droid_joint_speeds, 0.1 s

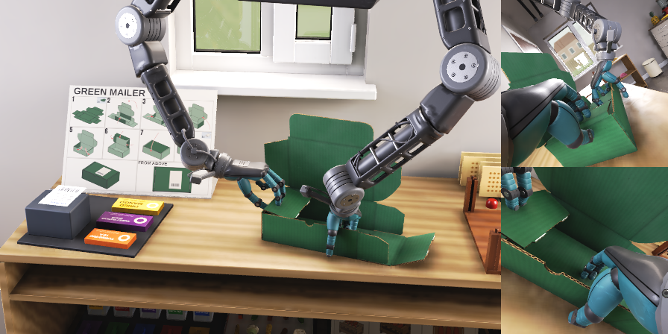R joints -37 25 -68 76 -81 -55 131, -73 -97 18, -3 12 -99, 100 -7 -4, 62, tips 15 7 125, 23 80 125, 6 88 123, -10 40 65. L joints 6 43 -112 83 -137 -41 144, -32 76 80, 9 -53 -84, -12 83 -54, 22, tips 15 -30 124, 24 -66 125, 6 -68 125, -10 -40 65. Torso joints 695. Base. Camera -1631 -410 867, 88 30 -38, 32 -95 1

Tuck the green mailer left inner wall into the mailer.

[0.00, 0.01, 0.00, 0.01, 0.00, 0.00, 0.00, 0.37, 0.000, 0.000, 0.000, 0.000, 0.000, 0.000, 0.000, 0.000, 0.000, 0.000, 0.000, 0.000, -0.12, 0.08, 0.22, 0.23, 0.31, 0.50, -0.37, 0.96, 0.000, 0.000, 0.000, 0.000, 0.000, 0.000, 0.000, 0.000, 0.000, 0.000, 0.000, 0.000, -0.001, 0.000, 0.000, 0.00]
